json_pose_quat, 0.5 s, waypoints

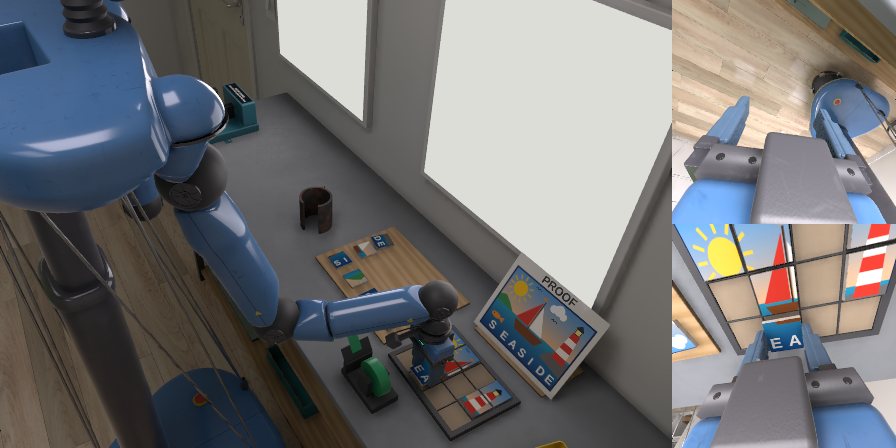R 440 -447 40, 0 0 -100, -10 -99 0, 49. L 173 561 -4, 0 1 -100, 26 -97 -1, 94. Base. Camera -151 -965 1092, 43 63 -64, 83 -56 1
{"right": {"position": [0.440, -0.447, 0.040], "rotation": [0.000, -0.999, 0.052, -0.001], "gripper": 0.049}, "left": {"position": [0.173, 0.561, -0.004], "rotation": [0.003, -0.992, -0.130, -0.001], "gripper": 0.094}, "base": [0.000, 0.000, 0.000]}

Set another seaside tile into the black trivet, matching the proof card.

{"right": {"position": [0.440, -0.447, 0.026], "gripper": 0.064}}
